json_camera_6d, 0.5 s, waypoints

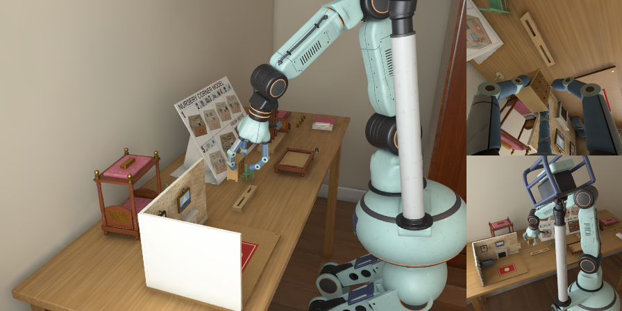R 31 22 1219, -24 84 49, 12 53 -84, 49, tips 0 -36 146, 20 12 143, -33 20 146. Base. Camera 666, -2 -92 -40
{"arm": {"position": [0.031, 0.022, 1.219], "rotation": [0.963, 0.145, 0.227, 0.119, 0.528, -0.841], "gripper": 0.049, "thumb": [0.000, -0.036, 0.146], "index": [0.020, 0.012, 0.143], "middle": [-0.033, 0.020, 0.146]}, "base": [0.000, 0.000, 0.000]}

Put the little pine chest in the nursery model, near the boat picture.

{"arm": {"position": [-0.026, 0.122, 1.149], "rotation": [0.961, 0.149, 0.233, 0.123, 0.523, -0.843], "gripper": 0.034, "thumb": [0.000, -0.027, 0.144], "index": [0.020, 0.012, 0.143], "middle": [-0.024, 0.007, 0.143]}, "base": [0.000, 0.000, 0.000]}
